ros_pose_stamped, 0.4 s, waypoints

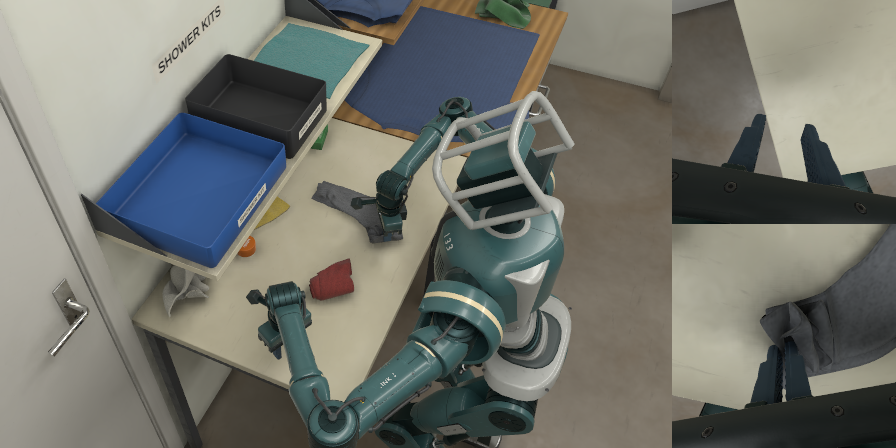R 335 -172 806, 4 -6 -100, 57 -82 7, 5. L 397 289 888, 6 -3 -100, -43 -90 0, 38. Base. Camera -55 982 2255, 28 -59 -76, -91 -41 -1
right_pose: {position: {x: 0.3350, y: -0.1724, z: 0.8064}, orientation: {x: 0.954, y: 0.297, z: 0.008, w: 0.034}}
right_gripper: {position: 0.0054}
left_pose: {position: {x: 0.3968, y: 0.2887, z: 0.8876}, orientation: {x: 0.975, y: -0.219, z: 0.035, w: 0.010}}
left_gripper: {position: 0.0383}
base: {forward: 0.0000, left: 0.0000, turn_left: 0.000}

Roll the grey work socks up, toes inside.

right_pose: {position: {x: 0.3403, y: -0.1784, z: 0.8309}, orientation: {x: 0.950, y: 0.298, z: -0.033, w: -0.093}}
right_gripper: {position: 0.0062}
left_pose: {position: {x: 0.3968, y: 0.2887, z: 0.8877}, orientation: {x: 0.975, y: -0.219, z: 0.035, w: 0.010}}
base: {forward: 0.0000, left: -0.0002, turn_left: 0.000}
